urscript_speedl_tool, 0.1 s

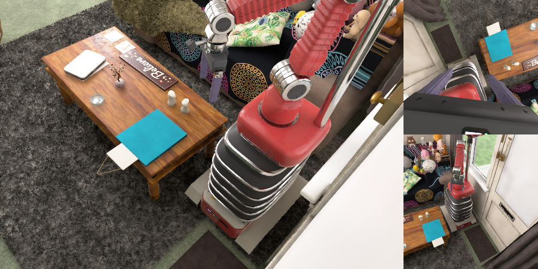R 78 812 831, -4 100 -2, -27 1 96, 111. Camera 1871, 5 80 60, 100 -7 0

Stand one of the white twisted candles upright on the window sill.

speedl(in_tool([-0.011, 0.155, 0.178, -0.02, 0.04, 0.46]), a=5)
rq_move(42)
